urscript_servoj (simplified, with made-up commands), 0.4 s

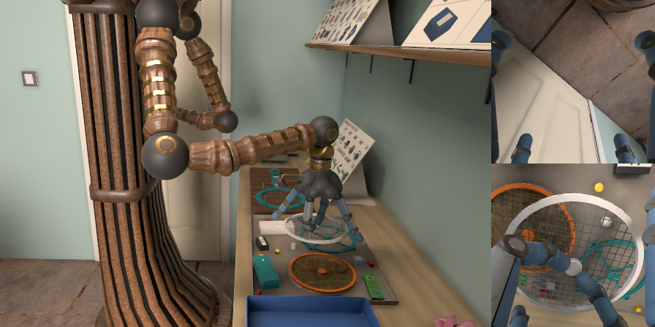R joints 84 47 -98 110 47 -98 -34, 540 -407 105, 0 0 -100, 51 86 0, 17, tips 0 -18 162, 127 0 173, 0 18 163, -127 0 173. L joints 15 27 131 118 -20 -99 -63, -117 518 1, 0 0 -100, 0 -100 0, 195, tips 0 110 179, 110 0 179, 0 -110 179, -110 0 179. Torso joints 509. Base. Camera 337 -1375 611, 0 95 -31, 100 1 2
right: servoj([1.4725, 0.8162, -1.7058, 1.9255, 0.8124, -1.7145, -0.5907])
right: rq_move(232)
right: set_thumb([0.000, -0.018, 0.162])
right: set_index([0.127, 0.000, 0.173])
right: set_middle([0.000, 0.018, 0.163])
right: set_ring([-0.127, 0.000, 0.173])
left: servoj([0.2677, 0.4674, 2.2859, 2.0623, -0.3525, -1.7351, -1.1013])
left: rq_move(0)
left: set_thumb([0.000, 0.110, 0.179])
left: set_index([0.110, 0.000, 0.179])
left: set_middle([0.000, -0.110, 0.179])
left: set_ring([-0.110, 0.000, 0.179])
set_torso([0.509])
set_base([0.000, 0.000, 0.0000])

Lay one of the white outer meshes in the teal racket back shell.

right: servoj([1.3807, 0.7452, -1.7579, 2.0223, 0.7444, -1.7788, -0.3994])
right: rq_move(252)
right: set_thumb([0.000, -0.016, 0.161])
right: set_index([0.132, 0.000, 0.168])
right: set_middle([0.000, 0.015, 0.159])
right: set_ring([-0.132, 0.000, 0.168])
left: servoj([0.2683, 0.4666, 2.2845, 2.0632, -0.3528, -1.7376, -1.1010])
